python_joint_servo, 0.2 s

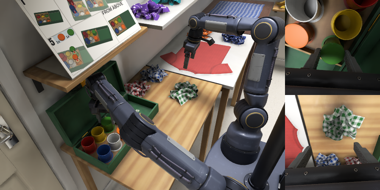R joints -21 5 -42 86 -13 76 -21, 410 -413 192, 13 0 -99, -1 100 0, 100. L joints -11 62 25 38 -40 92 -45, 633 60 85, 0 0 -100, 95 31 0, 55. Torso joints 332. Base. Camera 94 556 802, 42 -65 -64, -87 -49 -8
right.servo_j([-0.368, 0.081, -0.734, 1.509, -0.229, 1.320, -0.363])
right.gripper.move(0.100)
left.servo_j([-0.194, 1.085, 0.428, 0.664, -0.695, 1.602, -0.788])
left.gripper.move(0.055)
torso.move(0.332)
base.move(0.000, 0.000, 0.000)

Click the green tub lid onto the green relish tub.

left.servo_j([-0.191, 1.085, 0.427, 0.675, -0.694, 1.594, -0.784])
left.gripper.move(0.050)
